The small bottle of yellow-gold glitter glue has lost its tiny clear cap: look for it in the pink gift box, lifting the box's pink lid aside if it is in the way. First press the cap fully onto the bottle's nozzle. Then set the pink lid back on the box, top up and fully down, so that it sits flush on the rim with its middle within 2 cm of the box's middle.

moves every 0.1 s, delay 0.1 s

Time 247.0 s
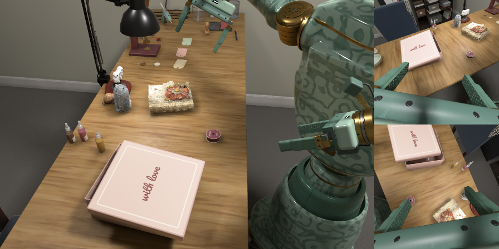C541 R504598450454584471412463530110e543576533 L553613366425554538560530574110e643585291

hold
L496505500497501502500
L489513500491502505500
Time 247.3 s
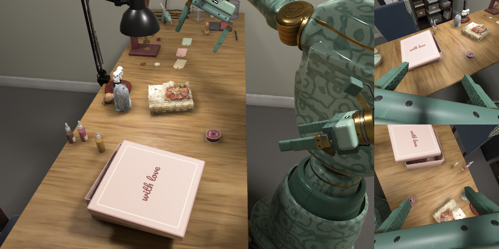C541 R504598450454584471412463530110e543576533 L553613366425554538560531574110e643585291

L479524500485503507500
L471533500481504510484
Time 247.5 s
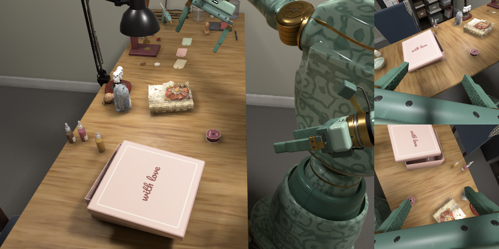C541 R504598450454584471412463530110e543576533 L549618366423554533559543568110e637588292

L467538499479505512500
R501499500 L466540499478505512479
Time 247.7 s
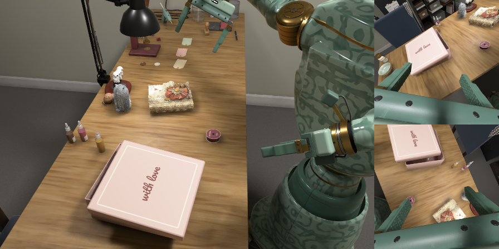C541 R504598450454584471412463530110e543576533 L543624366420553529558554561094e633591292

L466539499478505512500
L465539499478504513488e474528514
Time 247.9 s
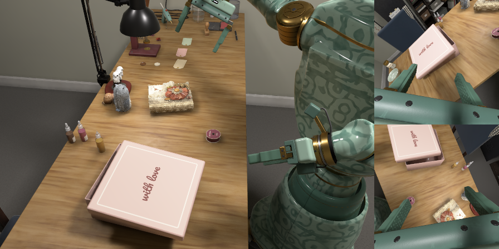C541 R504598450454584471412463530110e543576533 L534635366416549523554570546078e624601296

L465540499479504513500e471517515
L466540499478505512500e468508517
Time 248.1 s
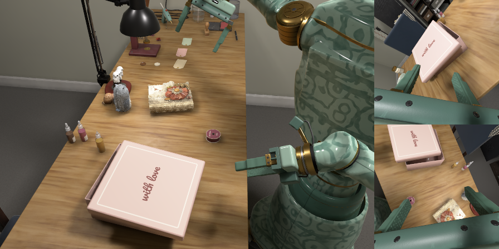C541 R504598450454584471412463530110e543576533 L528641365413546519550579536066e622604298

L466539499478505512500e469511520
L466538500478505512500
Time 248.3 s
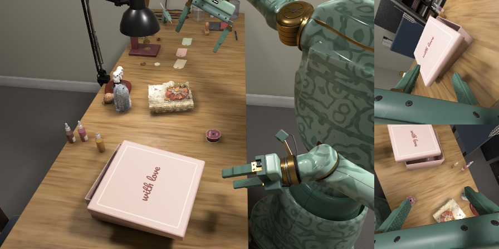C541 R504598450454584471412463530110e543576533 L521650365410541516544588520066e615606301

L470533500480504511500e477520522
L476525500484503508500e479511519
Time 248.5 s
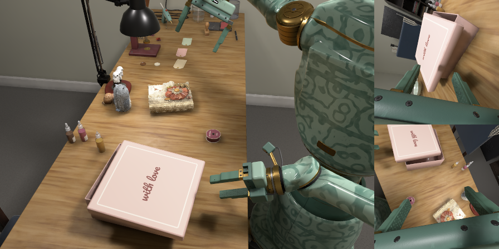C541 R504598450454584471412463530110e543576533 L512659365407534513534594502066e607612308

L484515500489502505500e485504513
Le493501506
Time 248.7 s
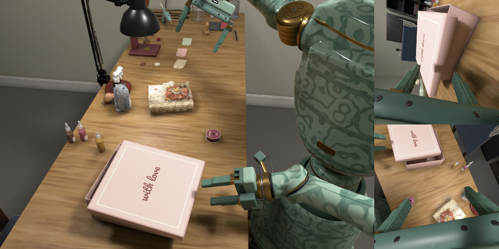C541 R504598450454584471412463530110e543576533 L509662366406532512531595494066e605613310

L499500500
hold
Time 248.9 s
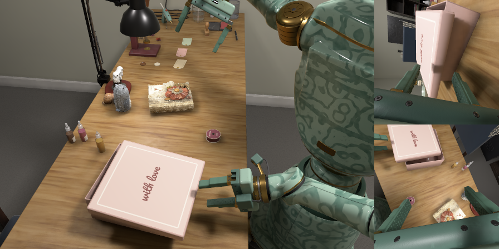C541 R504598450454584471412463530110e543576533 L508663366406531511530595492066e603613311

hold
L496499499501500505500
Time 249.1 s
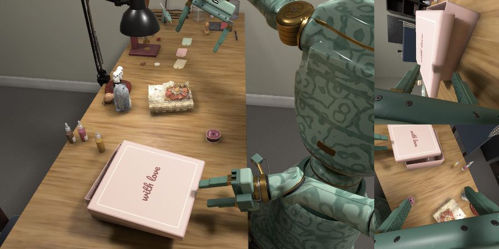C541 R504598450454584471412463530110e543576533 L508663366406531511530595492066e603613311

L491497498503499511500
L486498498504499515500
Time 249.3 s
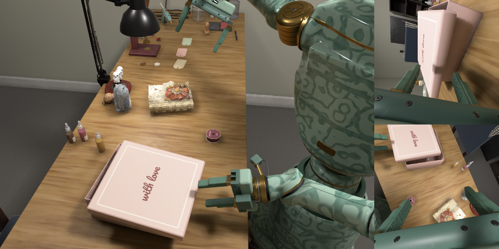C541 R504598450454584471412463530110e543576533 L507663365404526511526596493066e603614312

L484501499504499516500
L485502501504500515500
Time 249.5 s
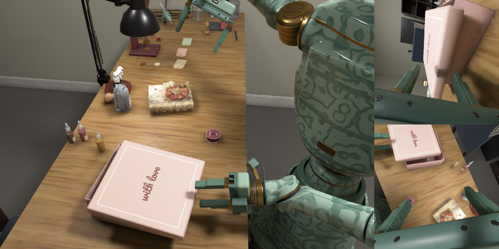C541 R504598450454584471412463530110e543576533 L503662365402515511515599496066e605620314

L488500502504500512484
L493498502502500508500
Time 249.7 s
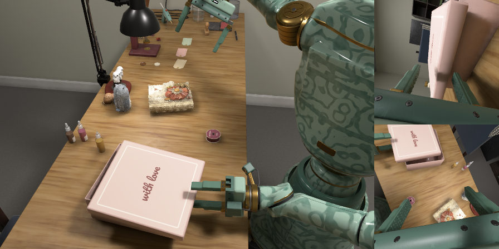C541 R504598450454584471412463530110e543576533 L500663365401503512503600500057e605628319

L498497501
L500497500
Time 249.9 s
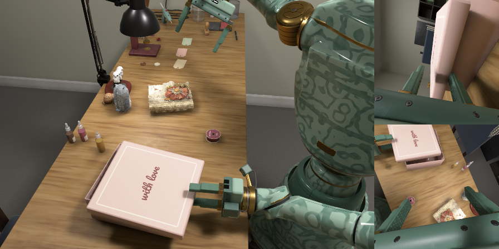C541 R504598450454584471412463530110e543576533 L499663365401500512500600500050e605629319

hold
hold
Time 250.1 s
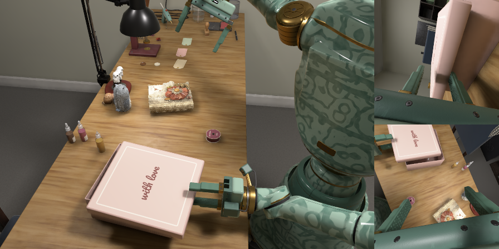C541 R504598450454584471412463530110e543576533 L499662365401500512500600500050e605629319

L501499500500500500482
hold
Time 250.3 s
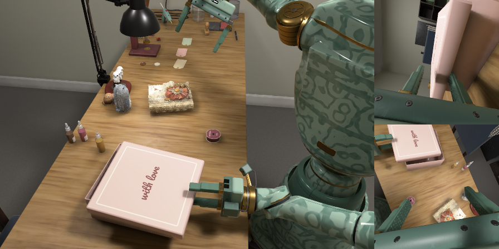C541 R504598450454584471412463530110e543576533 L499662365401500512500600500032e605629319

hold
hold
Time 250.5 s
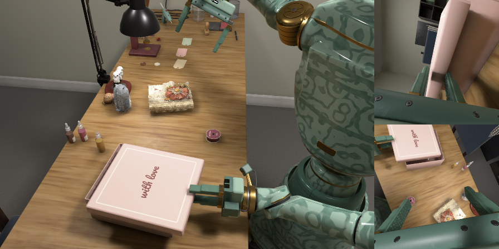C541 R504598450454584471412463530110e543576533 L499662365401500512500600500032e605629319

L500500500500500500468
hold
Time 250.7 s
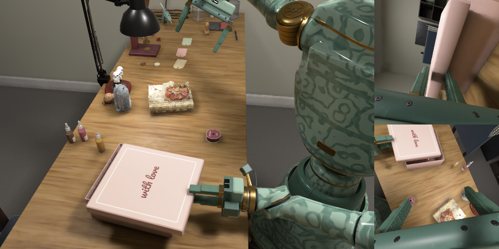C541 R504598450454584471412463530110e543576533 L499662365401500512500600500024e605629319

hold
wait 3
L500493498
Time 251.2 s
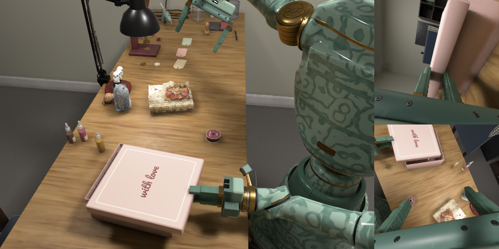C541 R504598450454584471412463530110e543576533 L499662365401500512500600500024e605629319

L501486494
L501480487500497500500
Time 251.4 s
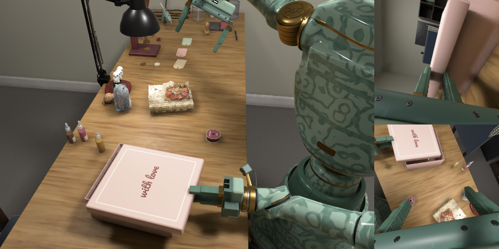C541 R504598450454584471412463530110e543576533 L499661365401500512500600500024e605629319

L502479481500493500500
L503484473500486500500
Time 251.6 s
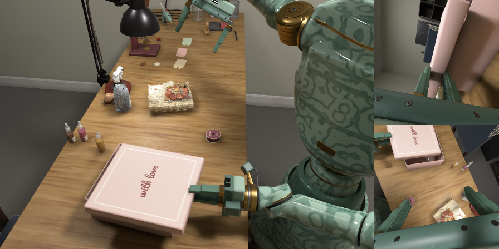C541 R504598450454584471412463530110e543576533 L499656362400501509501600500024e606626315

L503489465500480499500
L504494460500476499500
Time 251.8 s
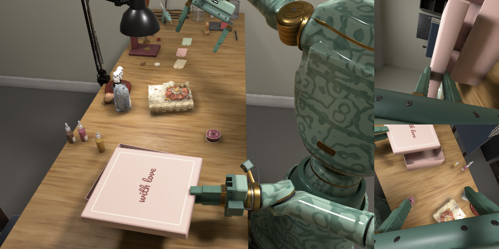C541 R504598450454584471412463530110e543576533 L500654357400501501501600500024e607626315

L505496458500475498500
L506498465501478498500
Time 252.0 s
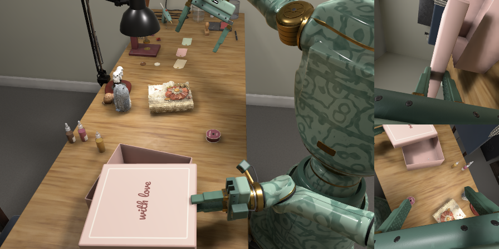C541 R504598450454584471412463530110e543576533 L500652349401503484503600501024e608628315

L505498474500483499500
L503499486500491500500
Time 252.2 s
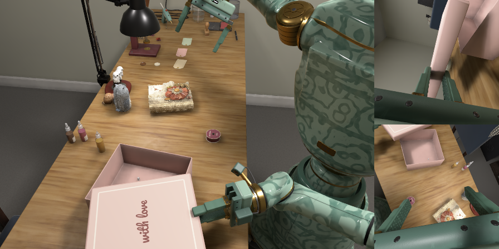C541 R504598450454584471412463530110e543576533 L501652341405505468504600502024e609630316

L501499495500497500500
hold
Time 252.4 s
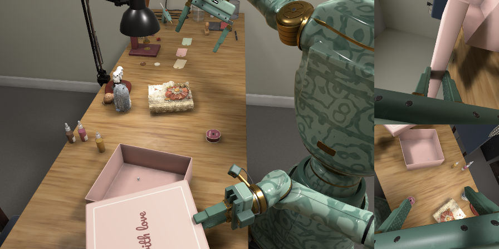C541 R504598450454584471412463530110e543576533 L502652337408505461505600502024e609631317

hold
hold
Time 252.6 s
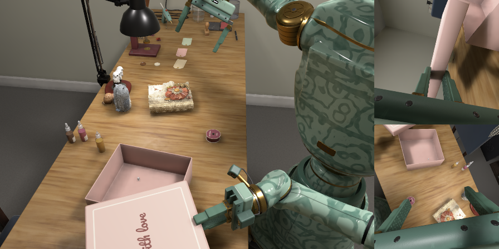C541 R504598450454584471412463530110e543576533 L502652337408505460505600502024e609631317

hold
L501499501
L501498501
hold
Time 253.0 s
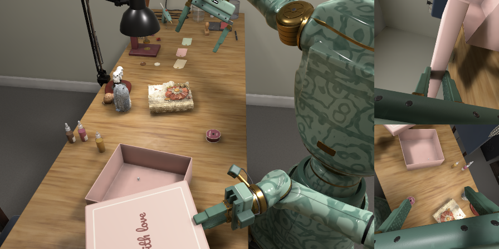C541 R504598450454584471412463530110e543576533 L502652337408505460505600502024e609631317

L500499500
hold
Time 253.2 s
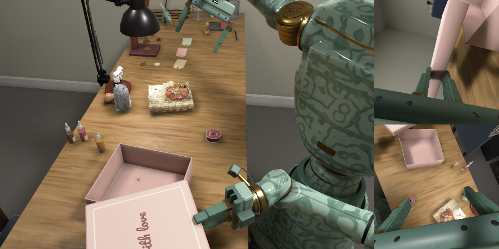C541 R504598450454584471412463530110e543576533 L502652337408505460505600502024e609631317

hold
R496506499494501499500
R490514496488502497484
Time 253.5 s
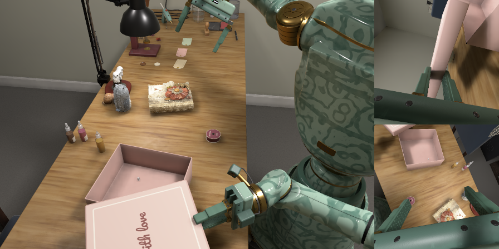C541 R504598450454584470412463531110e544576534 L502652337408505460505600502024e609631317

R483524492482504496500
R478531486478506495484
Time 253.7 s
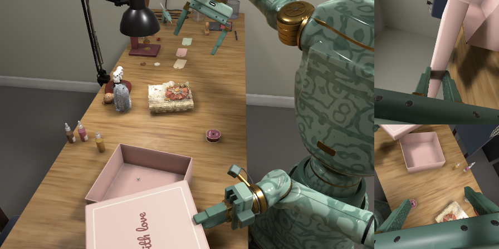C541 R501602449456581462412469536094e548578536 L502652337408505460505600502024e609631317

R475534481478509494500
R474535478481512494486
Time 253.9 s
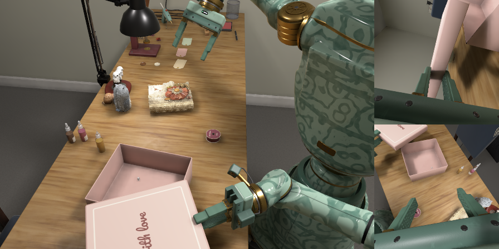C541 R497608446457578454412477542080e549579537 L502652337408505460505600502024e609631317

R475535475484515494500
R477534472487517494486
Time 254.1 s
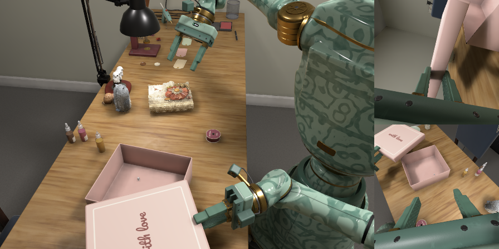C541 R492615442457573447416487552066e547581536 L502652337408505460505600502024e609631317

R478533470490518494500 L501499500500500501500
R478533469493520494486
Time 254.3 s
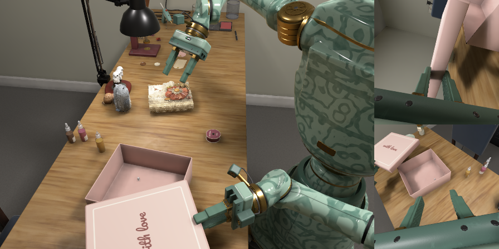C541 R487623436454570446422497563052e540583533 L502652337408505460505600502024e609631317

R479532467496522494500
R481530466498523494488
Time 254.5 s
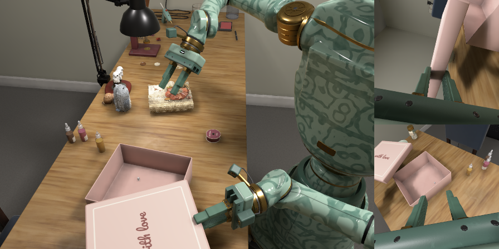C541 R481632428449570450434505575038e526591523 L502652337408505460504600502024e609631317

R483529466500523495500 L500499500
R485529466502523495500e461528441
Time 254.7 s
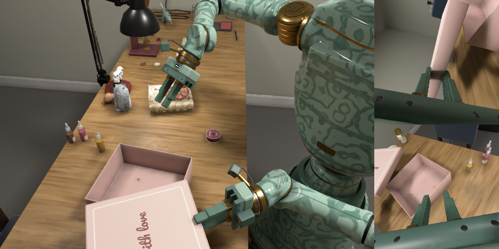C541 R477638421444572459448509585026e517597513 L502652337408505460505600502024e609631317

R486528465504524494500
R487526465505524494500
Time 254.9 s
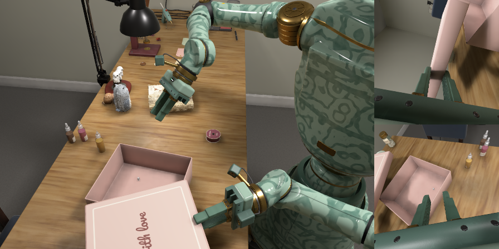C541 R475643415442574466459509591026e513600506 L502651337408505460504600502024e609631317

R489526465506525495500
R490525467506524495500
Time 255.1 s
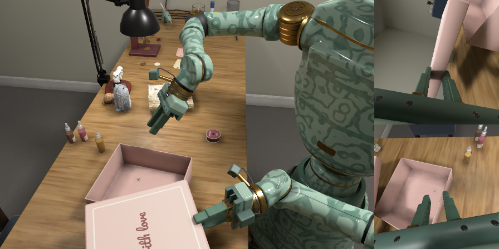C541 R471648408441578479475507597026e506605492 L502652337408505460504600502024e609631317

R492521473505521496500
R494516482503516498500
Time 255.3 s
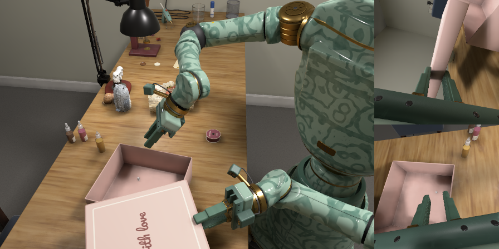C541 R469655400442581496497502600026e503610472 L502652337408505460504600502024e609631317

R497509491502509499500
hold
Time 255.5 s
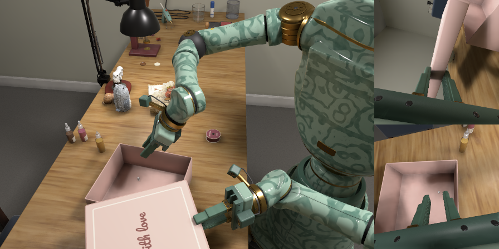C541 R467657397442582503505501600026e503610468 L502652337408505460504600502024e609631317

hold
hold
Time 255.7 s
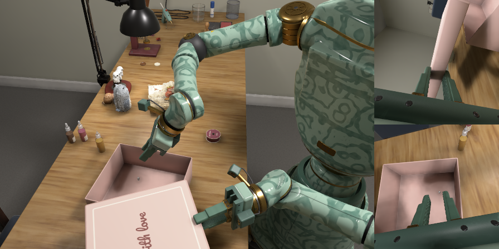C541 R467658396443582505508500600026e503611466 L502652337408505460504600502024e609631317

hold
R498506501499506499500
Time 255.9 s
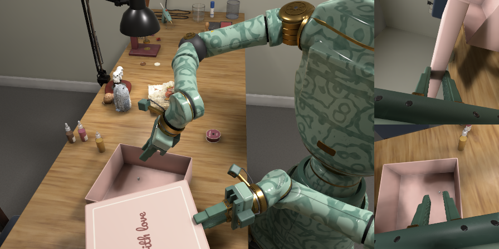C541 R467658396443582505508500600026e503611466 L502652337408505460504600502024e609631317

R495514501499513498500
R492521501499519497500
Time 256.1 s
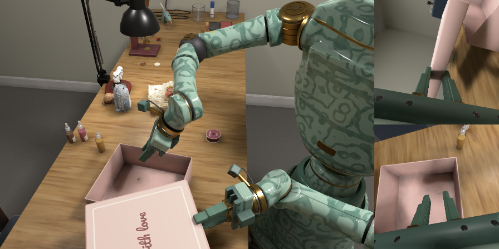C541 R466661396445583509517500599026e503612464 L502651337408505460504600502024e609631317

R491525501499523497500
R490528502499526497500
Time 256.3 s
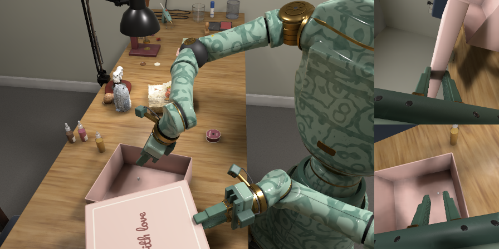C541 R464666397449584517533501594026e504614459 L502652337408505460504600502024e609631317

R491529501498525496500
R493527501498520497500
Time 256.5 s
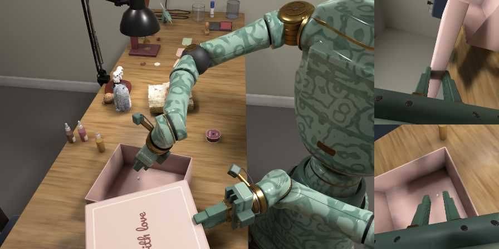C541 R462671397454585524546500589026e505615455 L502652337408505460504600502024e609631317

R495526501499515498500
R496524502
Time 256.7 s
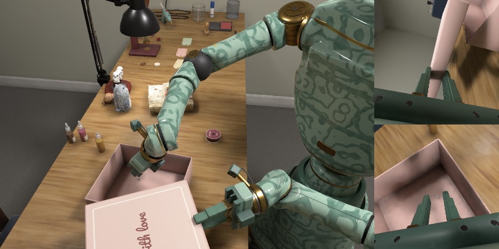C541 R460677397459586529558500582026e506617450 L502652337408505460504600502024e609631317

R498522501500502500496
R499516501
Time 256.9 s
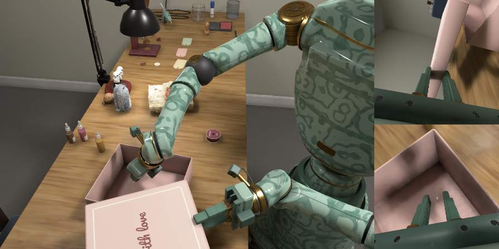C541 R460682397461587531561500579026e508619447 L502652337408505460504600502024e609631317

R500509501499500501478
R501503500
